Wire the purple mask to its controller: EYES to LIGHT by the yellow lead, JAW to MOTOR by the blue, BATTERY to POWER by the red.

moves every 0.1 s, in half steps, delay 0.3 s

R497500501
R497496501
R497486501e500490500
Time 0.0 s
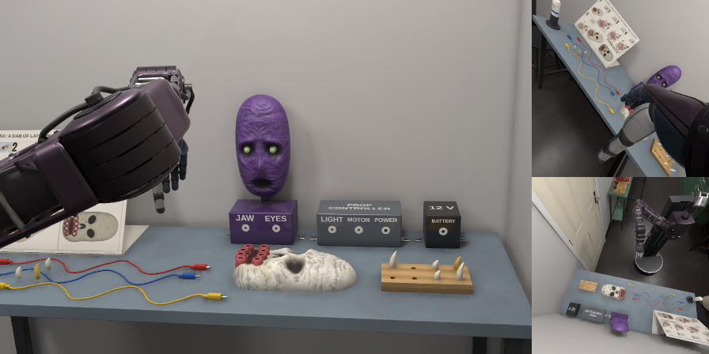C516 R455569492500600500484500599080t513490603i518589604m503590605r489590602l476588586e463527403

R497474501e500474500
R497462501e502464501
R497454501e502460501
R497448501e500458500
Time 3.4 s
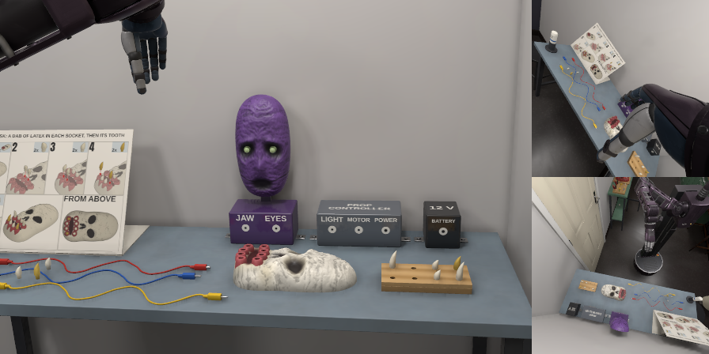C516 R448526502502600503477497597080t513490603i518589604m503590605r489590602l476588586e467489415

R438490570520498514500e509572575
R448488568523504522500e504588571
R463486564524512529500e498602565
R481488559525520536500
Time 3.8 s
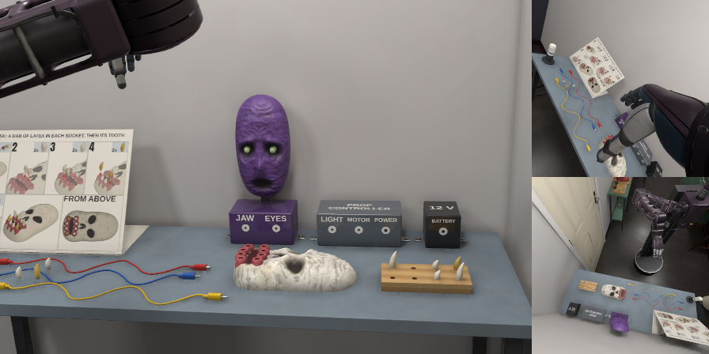C516 R437525515499599512472488595080t513490603i518589604m503590605r489590602l476588586e469497427

R506494552524530542500e495568515
R537504538519540549500e469672543
R580524527515554558500e452706535
R616550513510564562500e445670500
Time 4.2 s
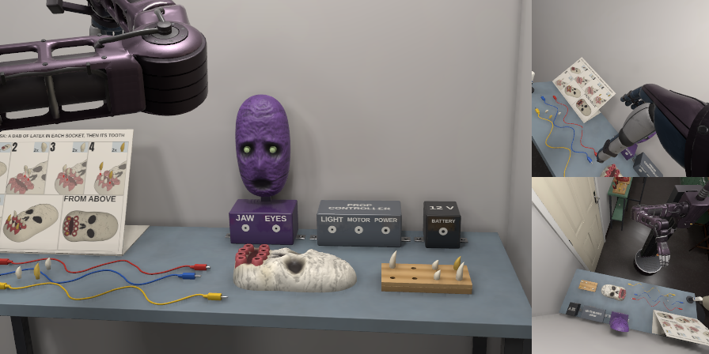C516 R430523529481594529484468593080t513490603i518589604m503590605r489590602l476588586e469513438

R639586482502572561500e447640466
R657608448497580558500e443628448
R666632415491584556500e436614434
R668656378486590553500e430602423
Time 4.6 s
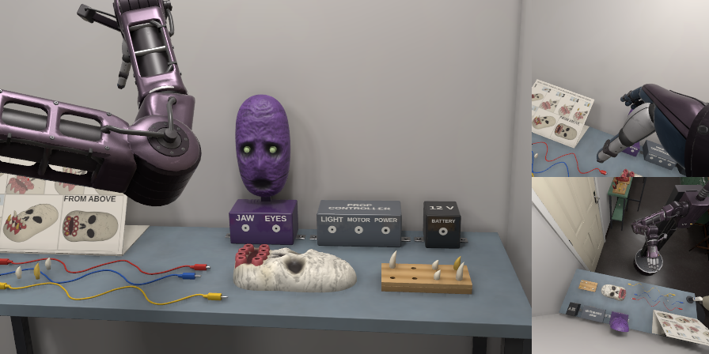C516 R443527535461578549530461587080t513490603i518589604m503590605r490590602l476588586e462546443

R664668341482594547500
R651664308480596537500
R636652279477598525500
R609626266474594512500
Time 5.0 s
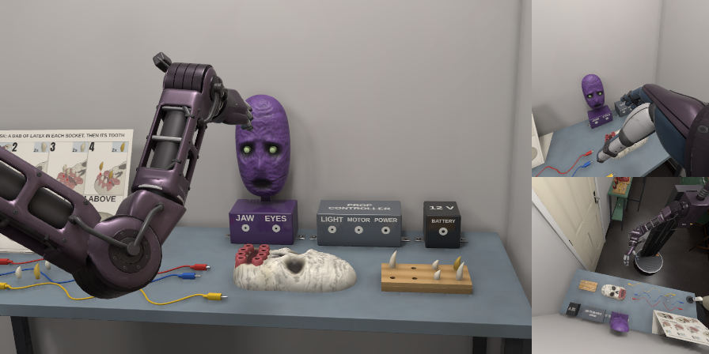C516 R482557515470564570589494545080t513490603i518589604m503590605r490590602l476588586e445575425

R581604264471588504500
R553578281474574499500
R530556306475562497500e456510448
R514538334477552498500
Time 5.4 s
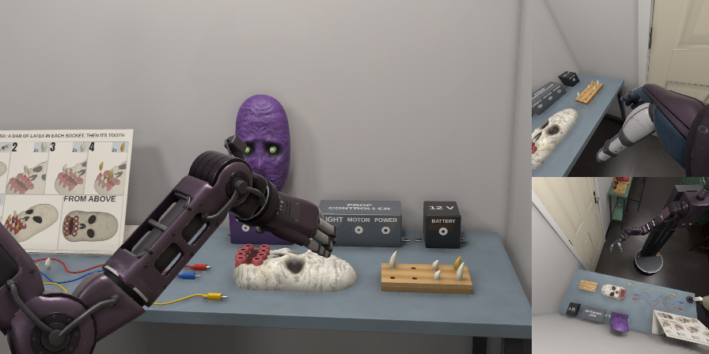C516 R510587469507573568597512477080t513490603i518589604m503590605r490590602l476588586e430584409

R504524369479540497500
R498514411486526498500
R498504453490514498500
R499498484
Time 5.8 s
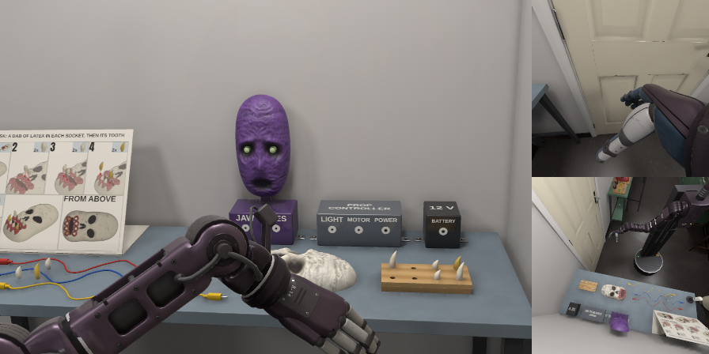C516 R516599433530581550581506441080t513490603i518589604m503590605r490590602l476588586e423585401

hold
hold
hold
hold
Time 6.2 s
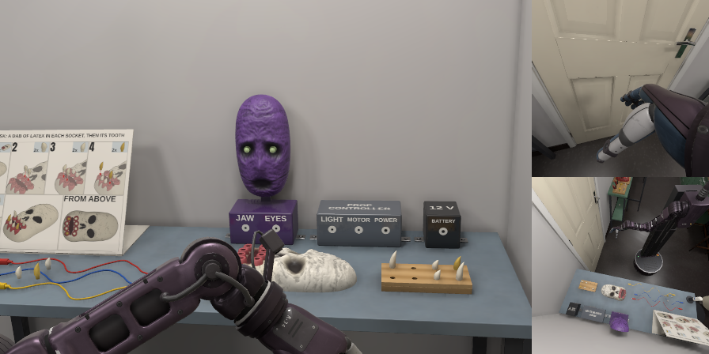C516 R516601419537584539572501431080t513490603i518589604m503590605r490590602l476588586e420586399

hold
R497496505
hold
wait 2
B501498503
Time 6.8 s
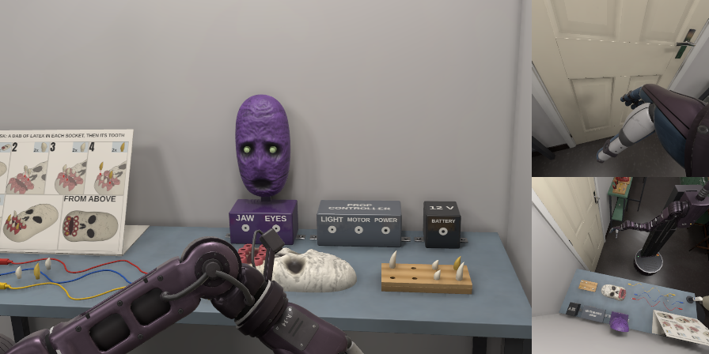C516 R516600420537584539573500431080t513490603i518589604m503590605r490590602l476588586e420586399

B506493512
B513487524
B519480536
B525473548
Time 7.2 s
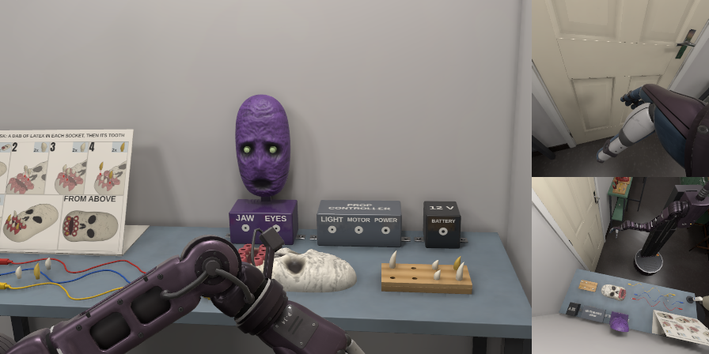C516 R516600420537584540573500431080t513490603i518589604m503590605r490590602l476588586e421586399

B530468557
B534465565
B537462571
R495498502 B539461573
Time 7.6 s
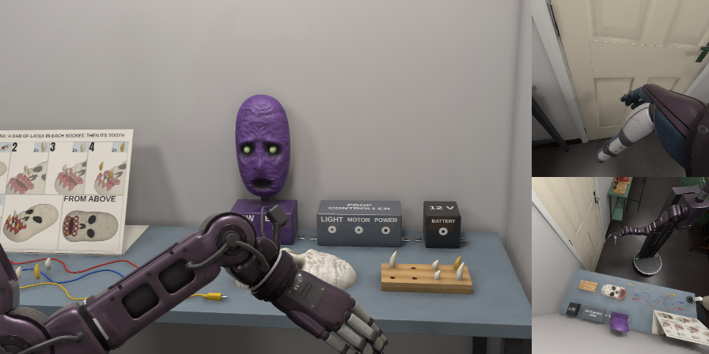C516 R520600452532584544581500441080t513490603i518589604m503590605r490590602l476588586e429586423

B540460575
B539461572
B537462570
B534465564
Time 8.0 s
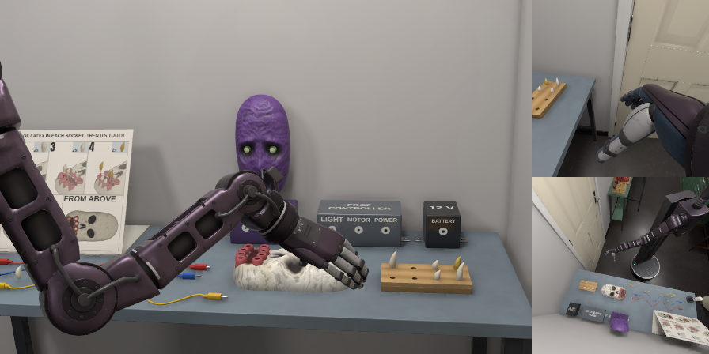C516 R518600506521584550592500460080t513490603i518589604m503590605r490590602l476588586e435586458

B529470555
B523476545
B517481535
B511488522
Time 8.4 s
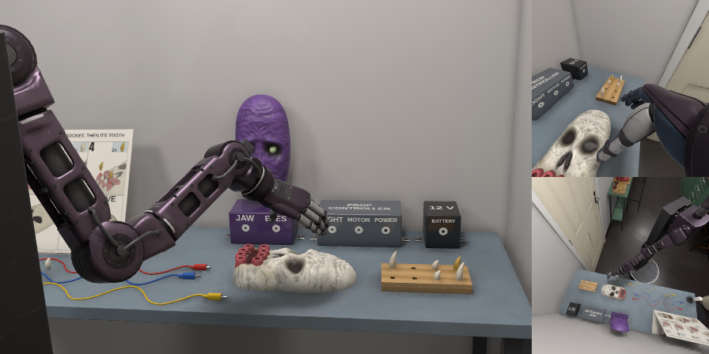C516 R506601550512584553597500478080t513490603i518589604m503590605r490590602l476588586e434586483

B505494510
hold
hold
hold
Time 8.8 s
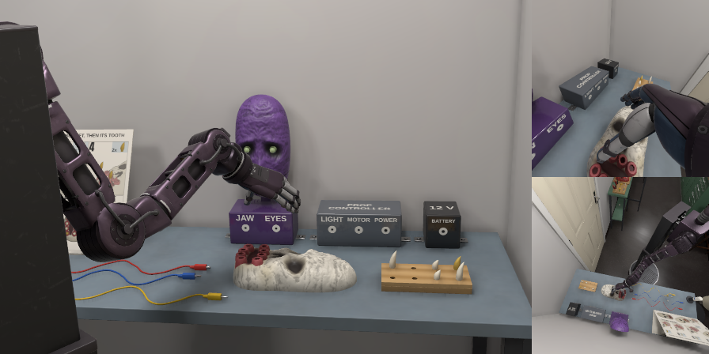C516 R495601576506584553599500489080t513490603i518589604m503590605r490590602l476588586e431586501

hold
hold
hold
hold
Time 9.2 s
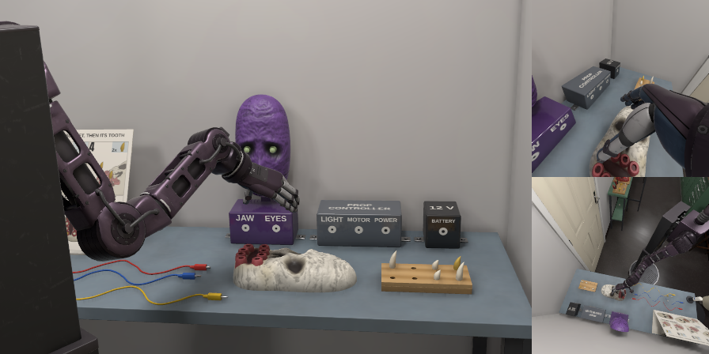C516 R495600575506584554599500489080t513490603i518589604m503590605r490590602l476588586e431586501

hold
Ri499500500m500496500r500499500
Ri498500500m500476497r500485501l500495502
Ri496500500m501455480r500459492l502472506
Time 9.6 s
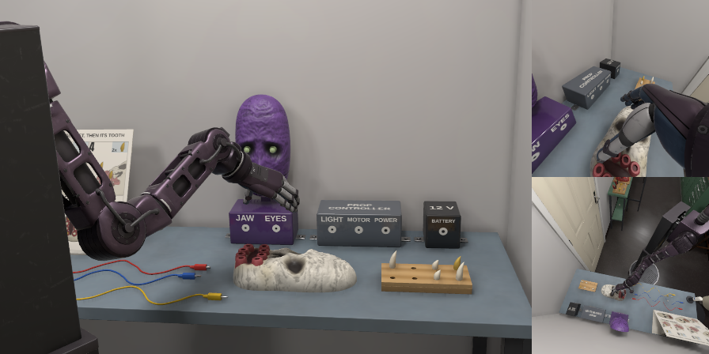C516 R495600575506584554599500489080t513490603i518589604m503590605r490590602l476588586e431586501

Ri496500500m501455466r502447467l506450491
Rm501473463r502462458l506453467
Rr501485466l502475462
Rr501498485l501495476
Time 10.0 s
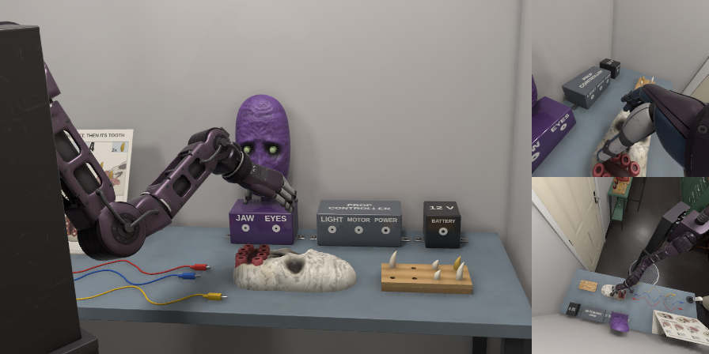C516 R495600575506584554599500489074t513490603i516589604m504563600r489571602l477578590e431586501

Rm500500497l500501491
R496500498t500504501i500496501r500501496l501500496
R480504486500510500500t500512501i500488501m500500499r500501497
R460508472500522500500t500514501i500488501
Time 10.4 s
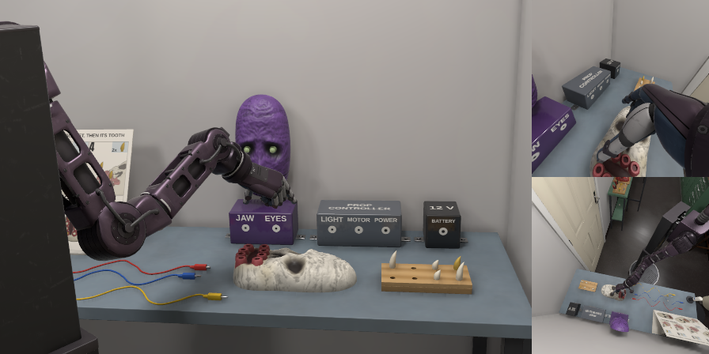C516 R495600575506584554599500489060t513489603i513588604m505536564r492533559l482533554e431586501

R445510463500536500500t500512500i500491499
R437512459501546498500t500511500i500492499e396530533
R438514462501552498500t500513500i500490500e373526557
R440514463498554499500t500512500i500488500e371514572
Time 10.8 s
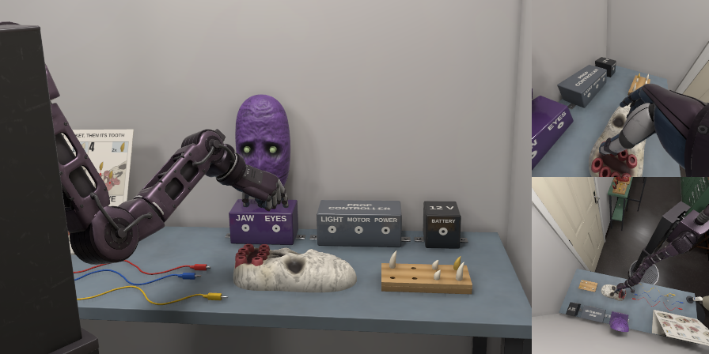C516 R492601572510584553598500482044t513500605i513576606m505537563r492534556l482533550e427588501

R444512465497554501500t500510500i500490500e380498576
R447512466500554500500t500507499i500491499m500500499r500500499l500500499e387484579
R451512468500554500500t499500500i500497500m501500500e396472579
R451514468498554499500t500508498i501490498m500500499e406462577
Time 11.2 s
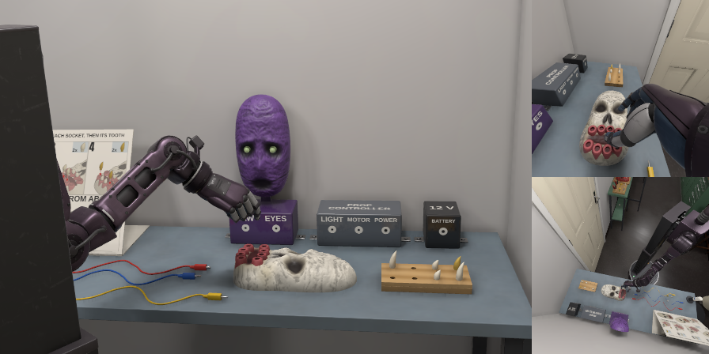C516 R479604563530584545584500445021t513516605i513563606m505536563r492534556l482533550e397593513

R449516467498554499500t502524492i503476491m500500498r500500498l500500498e417454578
R449518467498554499500t500504499i500496499m499500500r500500501l500500501e427448574
R449520467498554499500t500493502i499510503m500500501r500500501l500500501e442446567
R450526465498554499500e456446565
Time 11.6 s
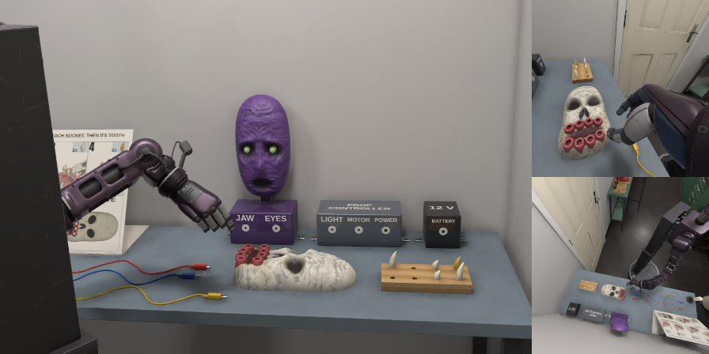C516 R471606557543584534561501421013t513520604i513556605m506536562r492534555l482533550e382588525

R452544466500556500500e472446564
R458564471500552500500e492452563
R473566483500534500500i500501500e507470545
R487558494499516502500e515492520
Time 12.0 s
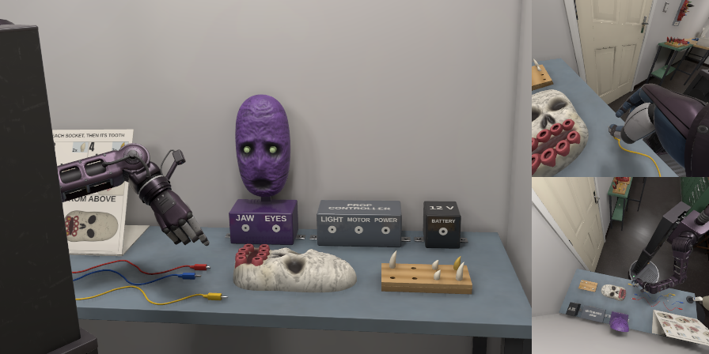C516 R461611549553584515527500404010t513523604i513555605m505536562r492534555l482533550e368578539

R496538498
R499520497
R498508499
R498502499
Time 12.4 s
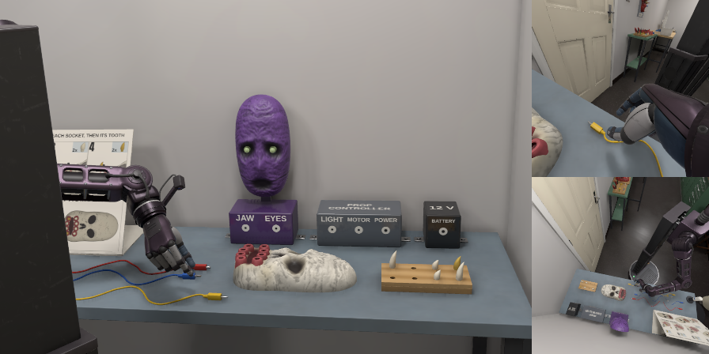C516 R455625545554584500501500400013t513521604i513558606m505536562r492534556l482533550e369572547

hold
hold
hold
hold
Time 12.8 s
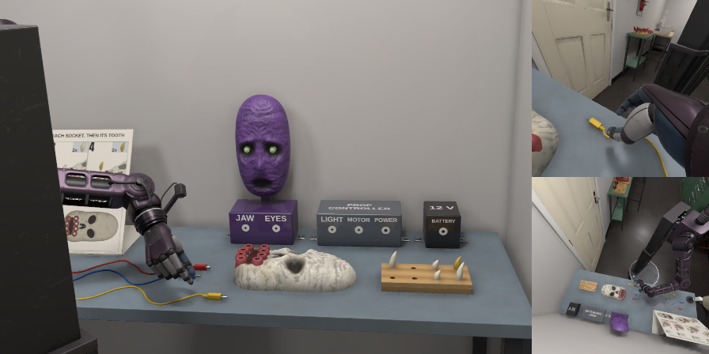C516 R455627545554584500501500400013t513521604i513558606m505536562r492534556l482533550e369572547

R502500496
hold
R502500496
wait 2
R512504497500502500500
R528512498500504500500
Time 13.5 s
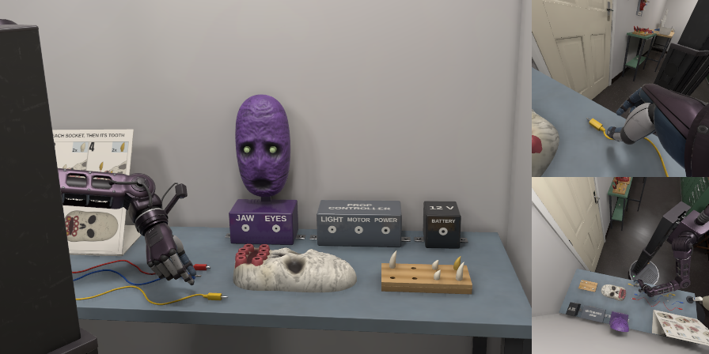C516 R456627545554584500501500400013t513521604i513558606m505536562r492534556l482533550e370572547

R539522496500508500500
R544530496500510500500
R532532498500508500500
R515530496
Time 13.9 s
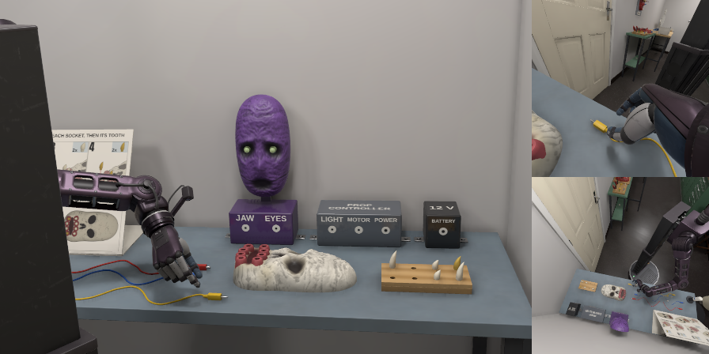C516 R459628545554584499499500400013t513521604i513558606m505536562r492534556l482533550e373573548

R504526495
R501522498
R501516498
R498508499
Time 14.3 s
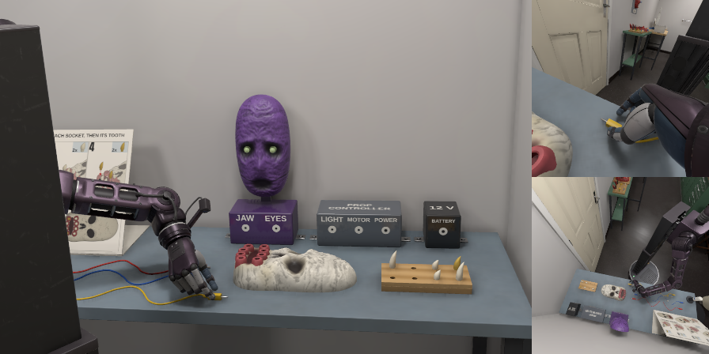C516 R465635544554584496494499400013t513521604i513558606m505536562r492534556l482533550e382576548

R498508499t499499500
Rt498499500i499501500
hold
Rt497499500
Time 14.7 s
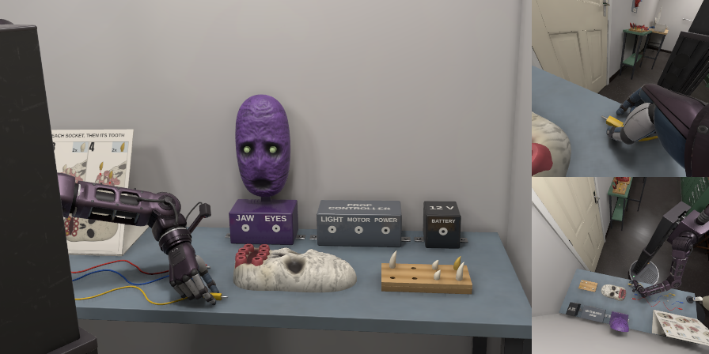C516 R466637544555584496495499400013t514521604i513557605m505536562r492534556l482533550e384577547

hold
R499506502t498504500i499496500
R500502504
R500500504t499504500i500495500
R500502504t499504500i500493499
Rt500503500i501494500
Rt499503500i500495500
Rt499503500i500495500
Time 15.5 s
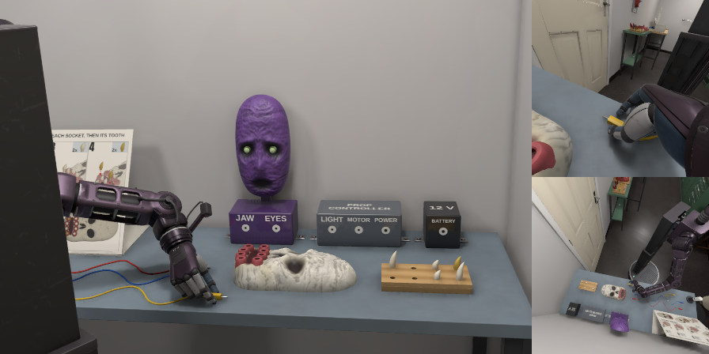C516 R466637544554584496495499400009t513524604i513556606m505536562r492534556l482533550e384577547

Rt499504500i500494500
Rt499501500i500497499
Rt500506498i501494497m500500499r500500499l500500499
R498502499t500509497i502491496m500500497r500500497l500500498
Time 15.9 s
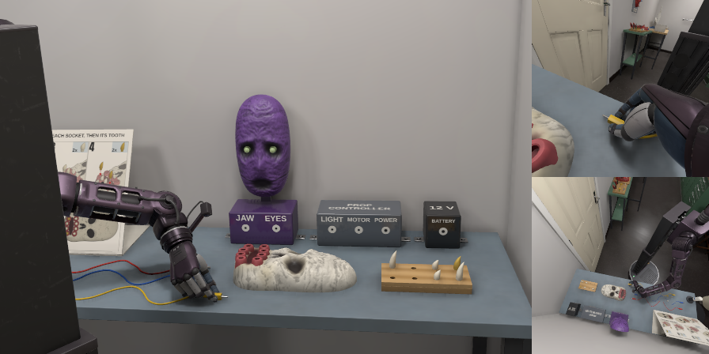C516 R466637545554584497495499400004t513526604i513550606m505536562r492534556l482533550e384577547

Rl501500498
Rm500500497l501500498
Rm500500497r500500498l501500498
Rr500500498
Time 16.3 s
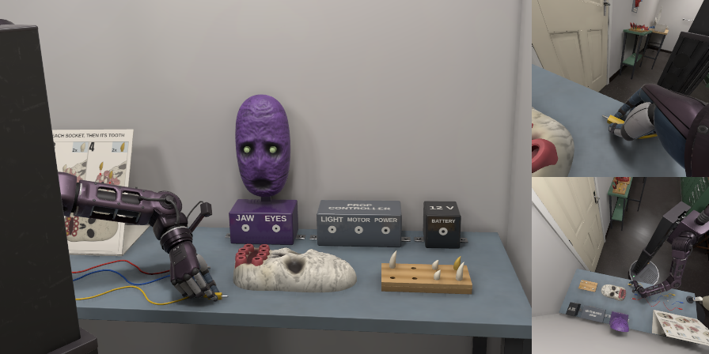C516 R466637545554584497495500400002t514527604i513548605m505537561r492534554l482533549e384577547

R499498497
R503482499m500500497r500500498l500500498
R506464501500494500500i500493498r500500498
R512452503500476500500t501505499i500496499r500501498
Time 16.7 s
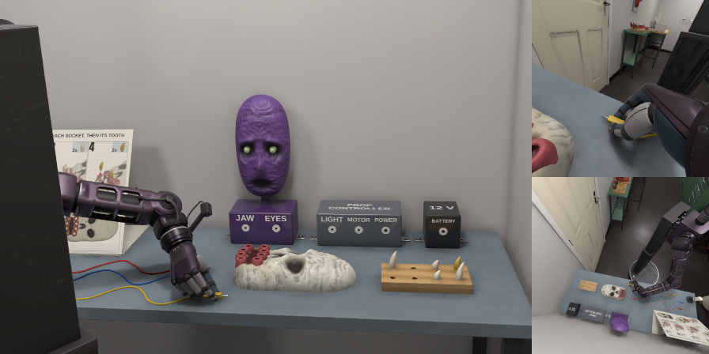C516 R466637545554584497495500400002t514527604i514548605m505537557r492533551l483533547e384577547

R514448502500458500500t501504499m500501500l500501500e462496491
R518454504501448498500m500500501r499502500
R520462505501446498500t501505498i501495498
R524468505500446500500t501505499i501495499m500500501
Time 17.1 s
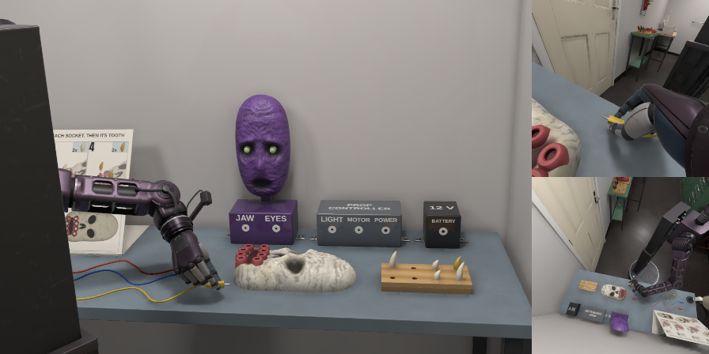C516 R468628546553584505510500401003t513527604i513549606m505537555r492534549l482533545e379576547

R526470506500446500500m500500501r500500501
R526474506501446498500l500500501
R526476506501446498500m500500501
R528476507500446500500
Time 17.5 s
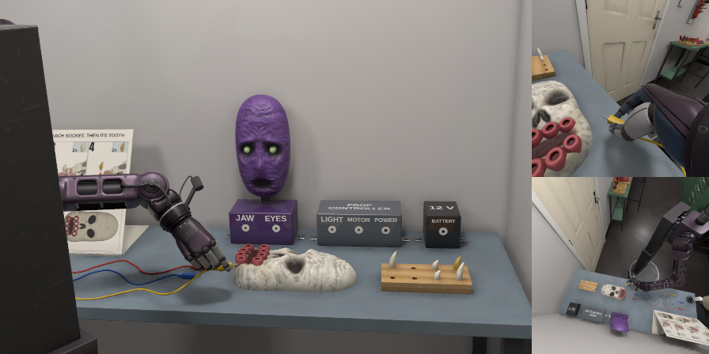C516 R473621548547584526547500412003t513527604i514549606m506537556r491535550l482534545e375579541

R531476508500446500500t501506498i501493497
R533476509500446500500t501507498m500500499r500500499l500500499
R534474512500448500500t501508497i501492497m500500498r500500498
R529476509500458500500t501510497l500501498e564526435
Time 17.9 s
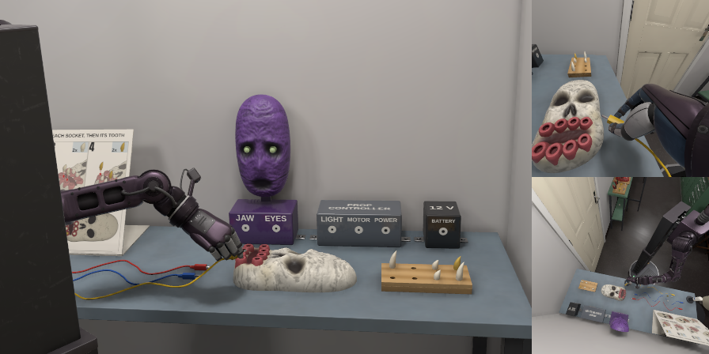C516 R478617550537584540574500433003t513527604i514549606m506537557r492535550l482534546e378585532

R523480508502470501500t501509497m500500498r500501498
R515488505502482501500m500501498l500501498
R509492504500490500500t501507498i501493498
Rt500504499i500495499l501500500
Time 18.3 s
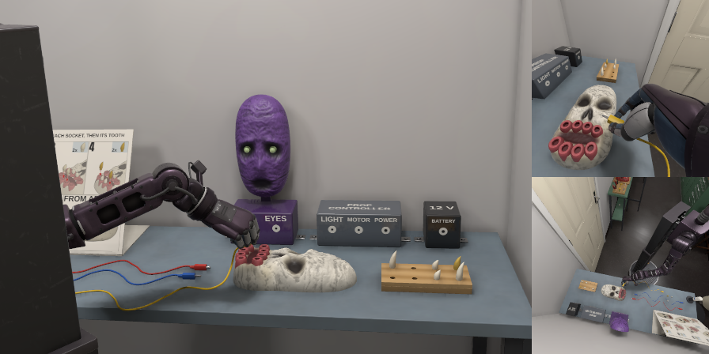C516 R485612553521584550593500462002t514528604i513548605m506537555r492535548l482535544e392592515

Rm500499502r500500501l501499502
Rr500499502
Rt500504499i501495498m500499503r500499502
hold
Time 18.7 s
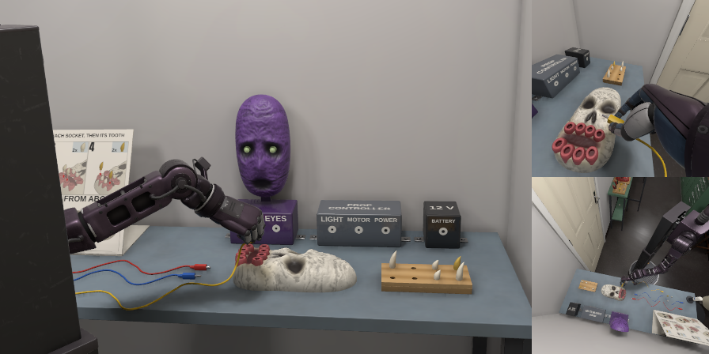C516 R486611553518584551594500467003t514528604i513549606m506538554r492536548l482535544e395593514

hold
hold
hold
hold
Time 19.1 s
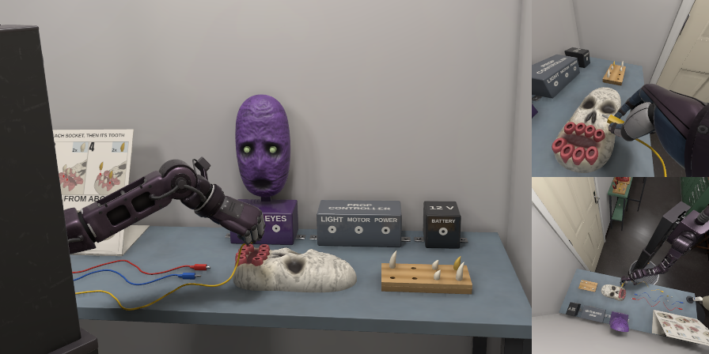C516 R486611553518584551594500466003t514527604i513549605m506537556r492535550l482534545e395593514

R497500501
B497498499
B487493496
B475485492
R507502494 B464478488
B455473485
